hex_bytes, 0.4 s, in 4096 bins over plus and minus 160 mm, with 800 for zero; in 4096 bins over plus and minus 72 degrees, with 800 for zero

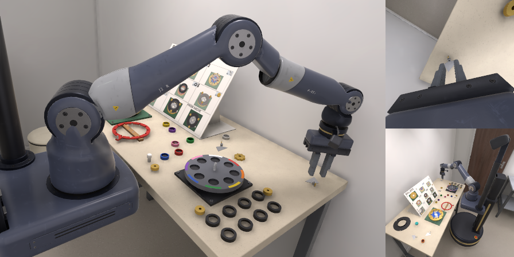R 403 422 671, -1 100 0, -100 -1 6, 23. Base. Camera 468, 4 43 90, 100 -9 0

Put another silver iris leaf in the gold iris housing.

7FE7FB94F8007FA7F9CA6800800800
